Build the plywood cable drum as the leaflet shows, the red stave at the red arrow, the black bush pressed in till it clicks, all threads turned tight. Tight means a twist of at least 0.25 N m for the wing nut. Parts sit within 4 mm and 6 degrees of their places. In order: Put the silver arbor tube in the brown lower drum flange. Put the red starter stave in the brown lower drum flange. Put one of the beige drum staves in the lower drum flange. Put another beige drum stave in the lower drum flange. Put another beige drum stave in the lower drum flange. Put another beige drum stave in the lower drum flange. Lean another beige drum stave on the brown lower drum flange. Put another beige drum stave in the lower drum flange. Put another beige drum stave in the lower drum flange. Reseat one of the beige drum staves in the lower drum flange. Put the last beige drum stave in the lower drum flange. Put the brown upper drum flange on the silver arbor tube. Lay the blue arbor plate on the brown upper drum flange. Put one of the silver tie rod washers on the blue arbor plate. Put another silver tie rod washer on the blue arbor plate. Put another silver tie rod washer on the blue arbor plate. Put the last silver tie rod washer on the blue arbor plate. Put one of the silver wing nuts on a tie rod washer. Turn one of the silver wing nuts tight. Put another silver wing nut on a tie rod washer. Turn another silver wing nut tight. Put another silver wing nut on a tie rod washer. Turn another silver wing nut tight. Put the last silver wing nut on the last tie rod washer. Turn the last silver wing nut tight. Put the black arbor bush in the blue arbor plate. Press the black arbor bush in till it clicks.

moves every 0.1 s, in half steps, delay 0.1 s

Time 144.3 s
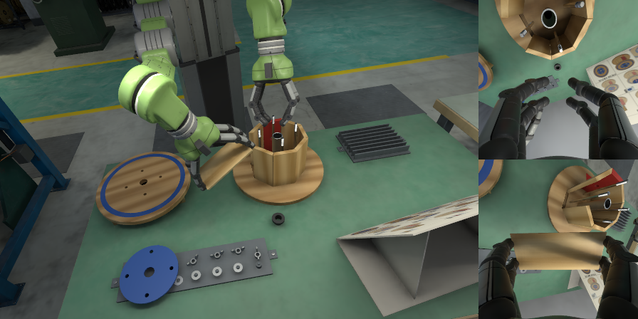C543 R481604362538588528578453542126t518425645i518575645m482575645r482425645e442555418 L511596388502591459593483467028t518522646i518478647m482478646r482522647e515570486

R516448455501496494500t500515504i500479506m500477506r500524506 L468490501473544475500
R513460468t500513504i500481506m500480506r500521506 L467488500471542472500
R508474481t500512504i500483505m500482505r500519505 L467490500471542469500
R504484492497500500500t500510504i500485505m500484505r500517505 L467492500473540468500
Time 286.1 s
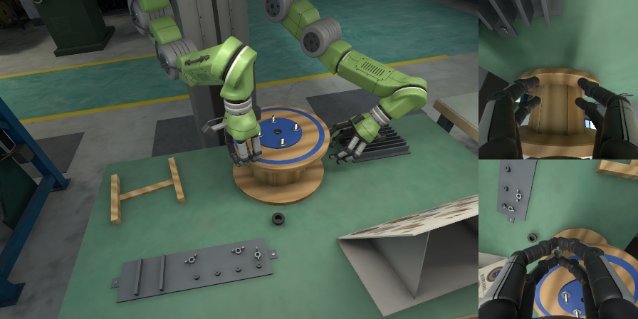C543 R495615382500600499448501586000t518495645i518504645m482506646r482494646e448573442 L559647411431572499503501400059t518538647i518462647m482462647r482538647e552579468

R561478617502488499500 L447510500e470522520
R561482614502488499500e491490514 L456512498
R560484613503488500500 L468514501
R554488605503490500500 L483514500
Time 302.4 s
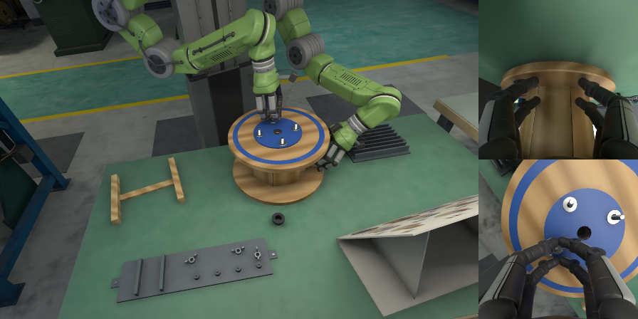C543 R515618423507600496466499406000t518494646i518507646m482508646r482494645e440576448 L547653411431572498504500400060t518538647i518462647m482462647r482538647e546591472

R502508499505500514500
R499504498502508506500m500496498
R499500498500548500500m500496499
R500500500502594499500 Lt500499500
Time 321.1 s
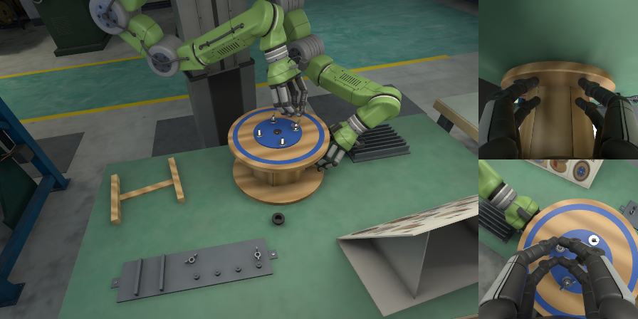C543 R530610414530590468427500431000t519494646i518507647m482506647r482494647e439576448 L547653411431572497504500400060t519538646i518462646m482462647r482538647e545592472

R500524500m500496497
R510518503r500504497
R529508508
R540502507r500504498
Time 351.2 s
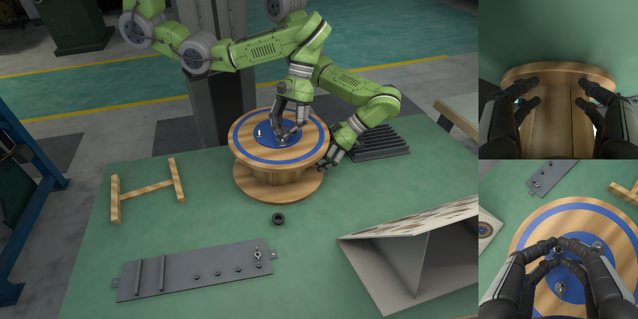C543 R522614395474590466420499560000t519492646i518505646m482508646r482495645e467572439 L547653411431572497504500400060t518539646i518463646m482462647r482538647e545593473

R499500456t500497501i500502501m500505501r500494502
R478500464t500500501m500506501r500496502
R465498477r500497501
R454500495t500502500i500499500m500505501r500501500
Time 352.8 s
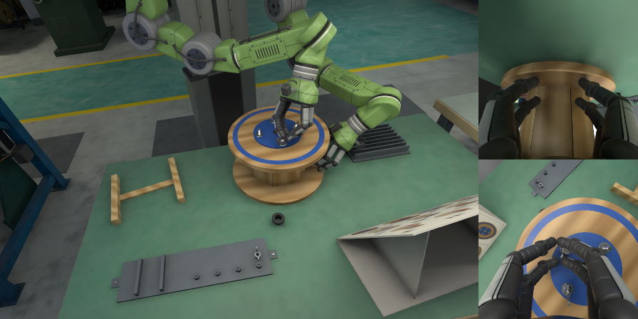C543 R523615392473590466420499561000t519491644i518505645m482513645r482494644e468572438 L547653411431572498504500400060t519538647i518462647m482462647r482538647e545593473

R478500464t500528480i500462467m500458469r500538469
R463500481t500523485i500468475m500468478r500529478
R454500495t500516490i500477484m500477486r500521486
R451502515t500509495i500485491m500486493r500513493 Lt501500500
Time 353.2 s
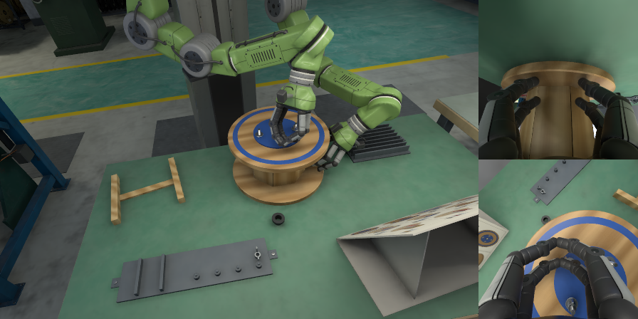C543 R517614388475591466420500560000t519493643i518503643m482507642r482497642e464573438 L547653411430572498504501400060t518538646i518462647m482462647r482538647e545593473

R453504531t500502498i500495497m500496498r500504498
R470506543t500495501i500505502m500506503r500494503
R488504547t500495501m500506502
R511502542 Lt500501501
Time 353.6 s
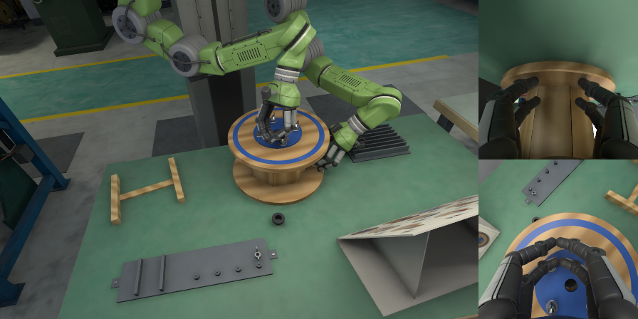C543 R511614395475590465420501560001t519489644i518506644m482510644r482491644e456573442 L547653411431572498503501400060t519538646i518462647m482462647r482538647e546593472

R529504531t500512495i500484491m500484492r500518491
R544504515t500526485i500466475m500466478r500535476
R550502497t500529480i500462467m500462470r500537469
R546500478t500522486i500470477m500469478r500527479
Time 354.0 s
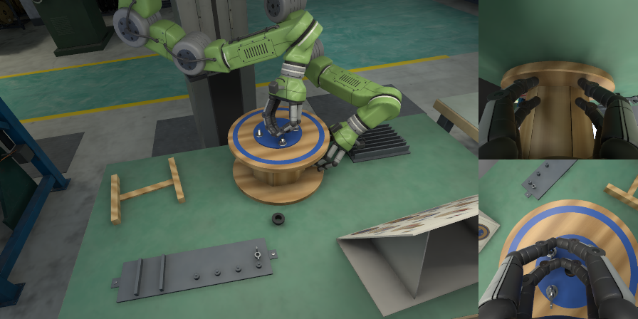C543 R519615398474590466420500560000t519493642i518503642m482508642r482499641e463572441 L547653411431572498504500400059t518538647i518462647m482462647r482538647e545593473

R535500466t500515491i500477485m500476486r500519487
R517500472t500508495i500486492m500485492r500510494
R506500488t500502499i500495498m500494498r500502499 Lt501500500
Rt500495502i500505503m500505502r500493503
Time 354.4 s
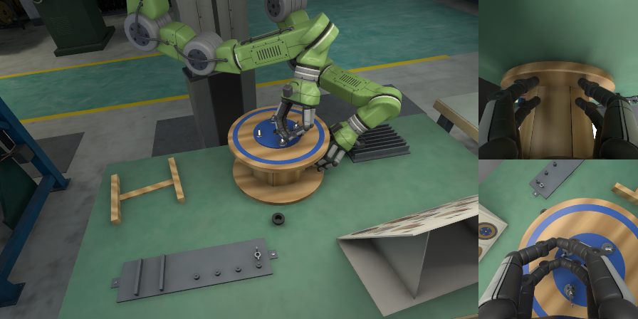C543 R524615393474590466420499560000t519492642i518503642m482508642r482497641e468572439 L547653411431572498504501400059t518538647i518462647m482462647r482538647e545593473

Rt500495502i500506503m500506503r500493503 Li500500499
Lt501501500i500500499
Rt500512494i500484491m500487493r500515492 Li500499500
Rt500526485i500466475m500470479r500533477 Lt501501500i500500501
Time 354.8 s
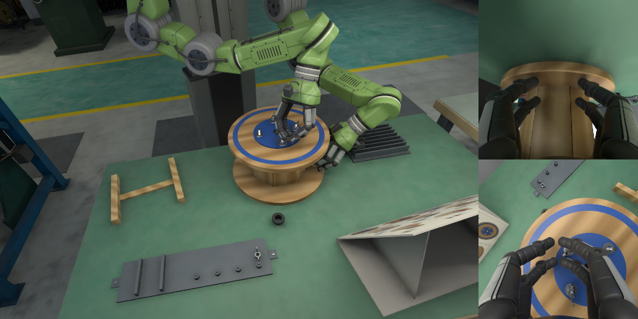C543 R524615393474590466420500560000t519490643i518505644m482508643r482494643e468572439 L547653411431572497504500400060t518538647i518462646m482462647r482538647e545593473

R497500500t500529481i500462467m500463471r500538469
Rt500521487i500470478m500472481r500528480
R494500505505500496500t500514491i500478485m500480488r500520487
R480504517518500487500t500507496i500486493m500489495r500511494
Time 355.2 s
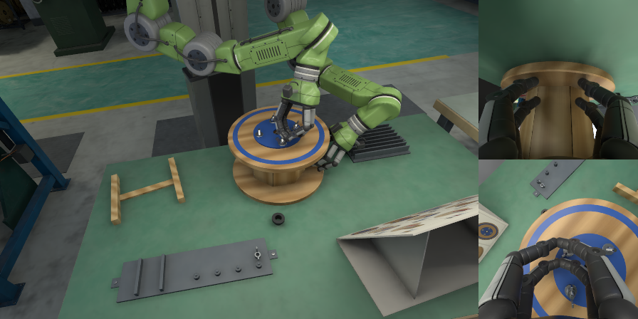C543 R523615393475591467420500560000t519493642i518503642m482506641r482497641e467572439 L547653411431572498504500400060t518538646i518462646m482462647r482538647e545593473

R473506521530500477500t500501499i500496498m500498499r500502499
R477510510538500471500t500494502i500506503m500508503r500493503
R488512497538500471500t500495502r500493503
R494512492531500479500m500506503 Li500500501
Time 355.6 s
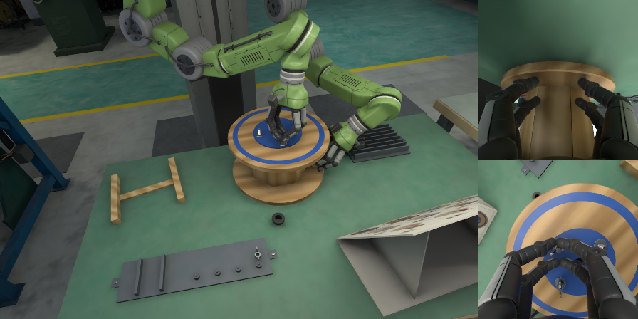C543 R519617396493599490420500560002t519488643i518507644m482512643r482492643e459576438 L547653411431572498504500400060t518538646i518462646m482462647r482538647e545593473

R496510495522500486500t500510496i500487493m500488494r500512494 Lt501501500
R499508498510500493500t500524488i500469479m500468481r500531480
R500504500503512498500t500531480i500460466m500459469r500540468
R498500501500544500500t500524485i500467475m500469479r500530478
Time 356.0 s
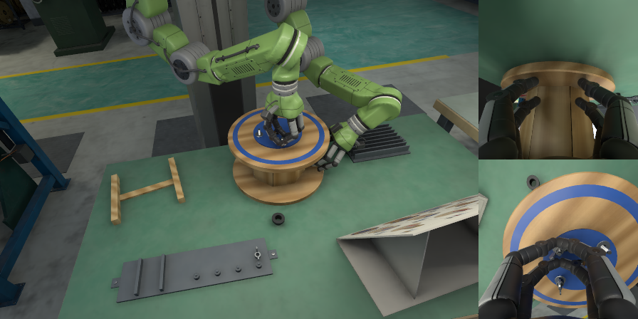C543 R519619396500600500422500563000t519494642i518503642m482506641r482497640e458578437 L547653411431572498504501400060t518538646i518462646m482462647r482538647e545593472

R498500501500570500500t500517490i500475483m500477486r500522486e500504500
R498500501500580500500t500510494i500483490m500486493r500514492
R500500503500578500500t500503498i500492496m500495498r500505498
R501500502498572501500t500497501i500502502m500504503r500496503
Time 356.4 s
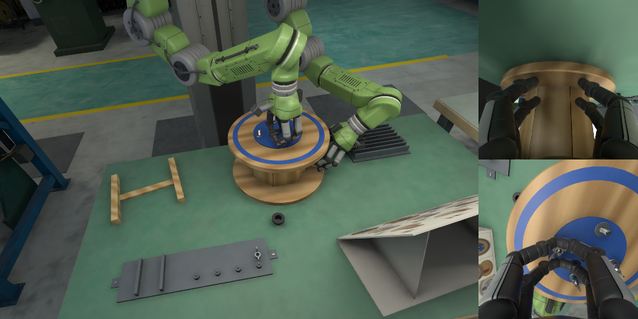C543 R519619396500600500465500593000t519492643i518503642m482507642r482496641e458579437 L547653411431572498503501400060t518538646i518462646m482462647r482538647e545593472

R501500502498568501500t500495501i500506503m500507503r500493503 Lt502501501
R501500502500564500500t500496501
R501500502500564500500t500501499i500501500m500498499r500501500
R501500502500564500500t500517492i500481488m500477488r500522488 Li500501501
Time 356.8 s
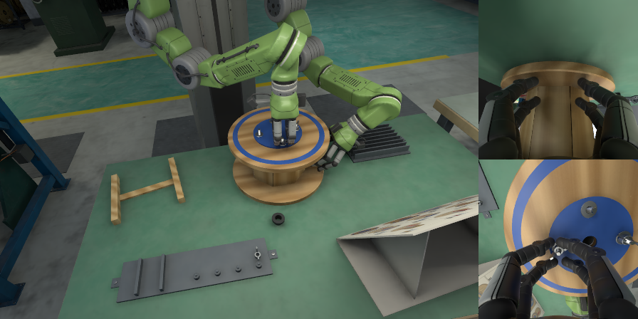C543 R519619396500600500512500599000t519488644i518504644m482513644r482492643e459582436 L547653411431572498503500400060t519537647i518461646m482462647r482538647e545593473

R501500502500554500500t500529483i500466473m500461473r500537473
R503500500500530500500t500527482i500466471m500465473r500535472 Lt501502500
R503500500500510500500t500520487i500473479m500473482r500527480
Rt500513492i500481487m500482489r500519488 Li500501501
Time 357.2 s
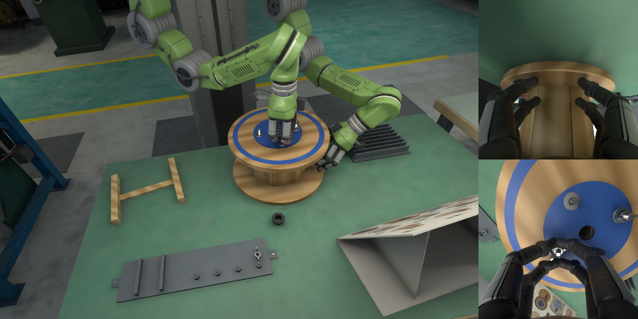C543 R519619396500600500536500593000t519493642i518502642m482506641r482496641e460583436 L547653411431572498503500400060t519538647i518462647m482462647r482538647e545593472

Rt500506496i500489494m500491495r500511494
Rt500500499i500499500m500500501r500501500 Li500501501
Rt500495502i500506504m500507503r500493503
Rm500507503
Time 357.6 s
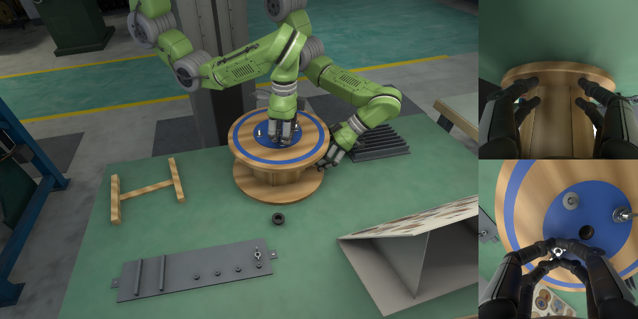C543 R519619396500600500536500593000t519489643i518503643m482509643r482494643e460583436 L547653411431572498503500400060t519538647i518462647m482462647r482538647e545593472

Rm500505502r500495502
R500500500t500510496i500490494m500487494r500512494
Rt500524487i500473480m500468480r500531480
R500500500500488500500t500524486i500470476m500465476r500534476
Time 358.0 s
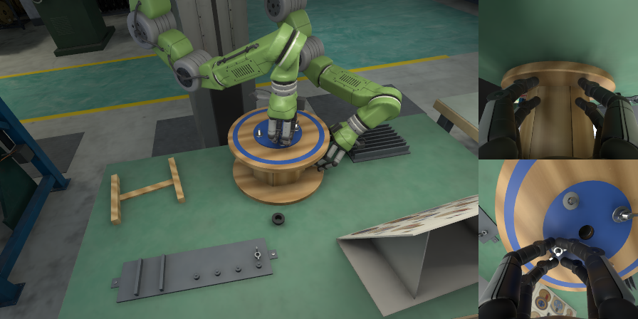C543 R519619396500600500536500593000t519492643i518502642m482507642r482496641e459583436 L547653411431572498503500400060t519538647i518462647m482462647r482538647e545593472

R502500499500446500500t500511493i500485489m500482489r500517489e494474505 Le500504503
R500496500500414500500t500489501i500512502m500508501r500489502
R500480500500436500500t500474503i500531505m500525505r500471505 Lt500501500
R498466501500474500500t500475504i500532506m500526505r500471505
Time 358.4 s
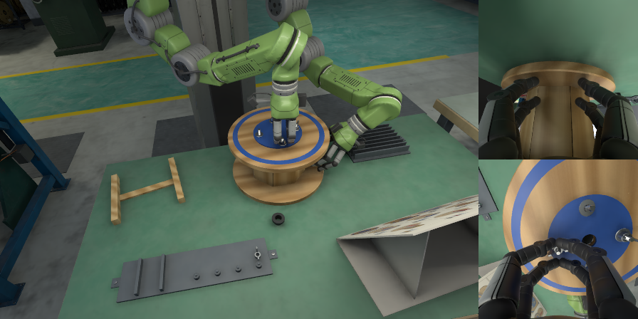C543 R519617396500600500494500600015t519481644i518512644m482514643r482488643e459578437 L547653411431572498503500400060t519538647i518462647m482462647r482538647e545593472

R501462502500490500500t500485502i500521503m500519503r500480503
R502468506500484500500t500497501i500507501m500507501r500493501
R507478512500466500500t500501501m500501501
R509488518500446500500t500502500i500499499m500499500r500501500
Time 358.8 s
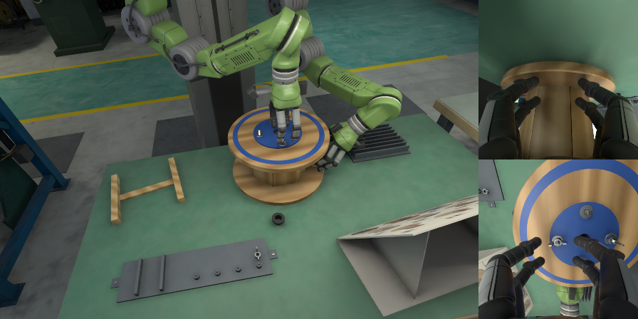C543 R520611397500600500479500598049t519467646i518532647m482532647r482468647e459573437 L547653411431572498504501400060t518538646i518462647m482462647r482538647e546593472

R511496522500434500500t500502500i500498499m500498500r500502500e494472509 Le498504504
R513498523499428498500t500502500i500498500m500498500 Lt501501501
R513502523499428498500t500502500i500498500m500498500r500502500
R511502522500434500500
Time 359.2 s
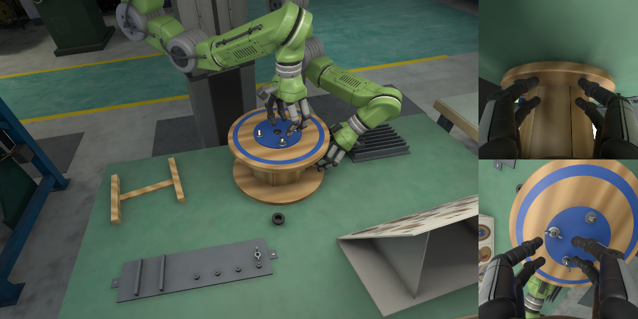C543 R523610402500600499434501575044t519470646i518530647m482530647r482470646e458568439 L547653411431572498504501400060t518538647i518462647m482462647r482538647e545593472

R509502516500450500500e504502502
R507502512500464500500t500501500i500499500m500499500r500501500
R505500506502478499500 Li500501500
R502500503502490499500t500502501i500499500m500499500r500501500 Lt501501500
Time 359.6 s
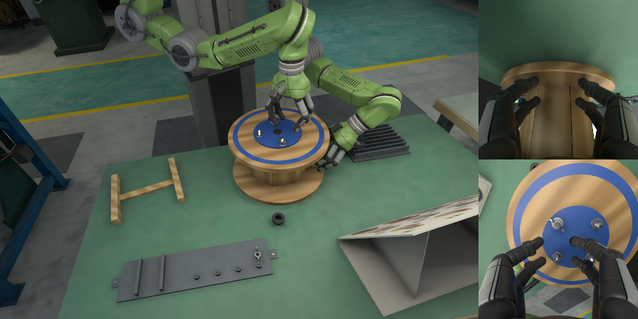C543 R524611404500600500415500553042t519471646i518529647m482529647r482471646e459568439 L547653411431572498504500400059t518538647i518462647m482462647r482538647e545594473

R500500500500496500500i500499500m500499500
hold
hold
hold
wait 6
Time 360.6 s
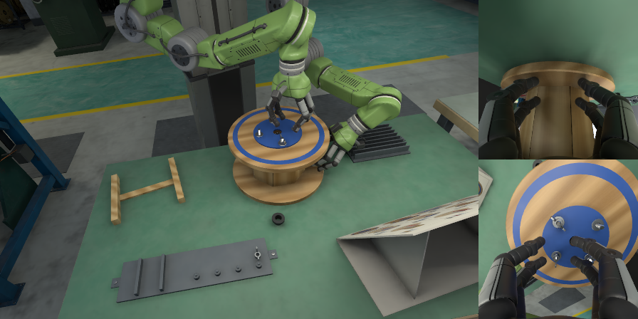C543 R524611404500600500415500552040t519472647i518528647m482528647r482472646e459568439 L547653411431572497504500400060t518538647i518462646m482462647r482538647e545594473

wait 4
Lt501501500
R498500501500502500500t500503500i500498500m500498500r500502500
R496502495500518500500t500506500i500495500m500495500r500505500
R493504490500536500500t500506500i500495500m500495500
R491504484500556500500t500506500i500495500m500495500r500505500
R487506482500570500500t500506500i500495500m500495500r500505500
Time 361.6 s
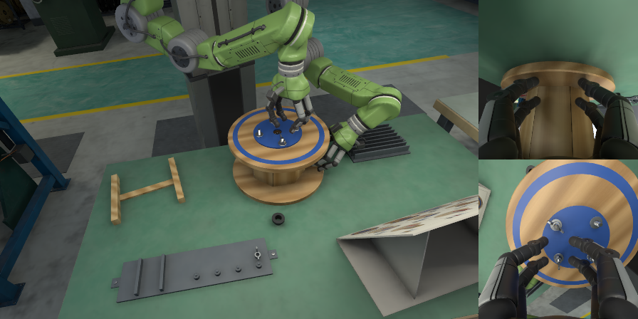C543 R523611403500600500429500571028t519479647i518523647m482523647r482476646e459570439 L547653411431572498504500400060t518538646i518462646m482462647r482538647e545594473

R487504480500578500500t500506500i500495500m500495500r500505500 Lt502501500
R487506480500580500500t500506500i500495500m500495500r500505500e498508497 Li500501501
R487506480500578500500t500506500i500495500m500495500r500505500e498506497
R487506482500572500500t500506500i500495500m500495500r500505500e496502498 Lt501501500
